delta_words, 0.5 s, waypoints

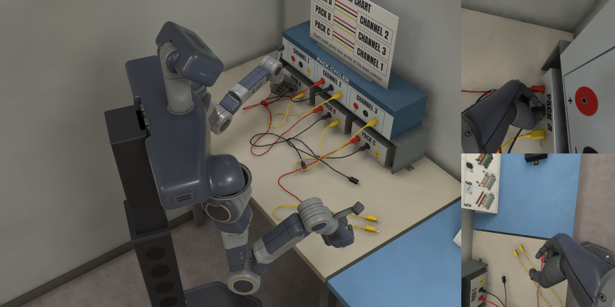R 250 1236 1001, 29 44 85, 34 78 -52, 13, tips 16 27 124, 15 67 125, 7 43 74, -10 40 66, -22 39 59. L 166 1365 1814, 75 64 16, 59 -54 -60, 0, tips 11 -38 123, 17 -60 126, 7 -45 63, -10 -43 56, -22 -42 51. Base. Camera 2266, -4 69 72, 100 6 0

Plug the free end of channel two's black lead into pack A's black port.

R left 1 near 2 tipaway 0 close 1t501501500i500501500m500500499r500500500l500500499 L left 1 up 1 near 1 tipaway 0t506477490i504528487m500500501r500500500l500500500 B500500501
